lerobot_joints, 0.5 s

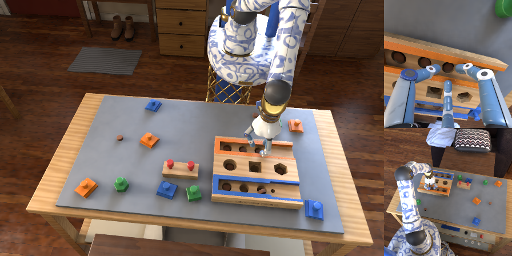R joints -27 45 -23 97 24 43 -82, 545 82 69, 1 0 -100, 28 96 0, 35, tips 0 -26 146, 22 13 146, -22 12 146. Torso joints 538. Base. Camera 1153 -103 843, -65 -6 -76, -10 100 1
{"j1.pos": -26.5, "j2.pos": 44.6, "j3.pos": -23.2, "j4.pos": 97.4, "j5.pos": 24.1, "j6.pos": 42.6, "j7.pos": -82.3, "grip.pos": 25, "thumb_x.pos": 0.0, "thumb_y.pos": -25.6, "thumb_z.pos": 146.4, "index_x.pos": 22.0, "index_y.pos": 12.6, "index_z.pos": 146.0, "middle_x.pos": -22.0, "middle_y.pos": 12.4, "middle_z.pos": 146.1, "t1.pos": 538.3, "forward.pos": 0.0, "left.pos": 0.0, "turn_left.pos": 0.0}

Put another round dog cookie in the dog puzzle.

{"j1.pos": -28.4, "j2.pos": 39.2, "j3.pos": -23.9, "j4.pos": 103.7, "j5.pos": 22.7, "j6.pos": 41.5, "j7.pos": -81.5, "grip.pos": 26, "thumb_x.pos": 0.0, "thumb_y.pos": -26.9, "thumb_z.pos": 146.4, "index_x.pos": 22.6, "index_y.pos": 13.1, "index_z.pos": 146.0, "middle_x.pos": -22.6, "middle_y.pos": 12.9, "middle_z.pos": 146.0, "t1.pos": 538.3, "forward.pos": 0.0, "left.pos": 0.0, "turn_left.pos": 0.0}
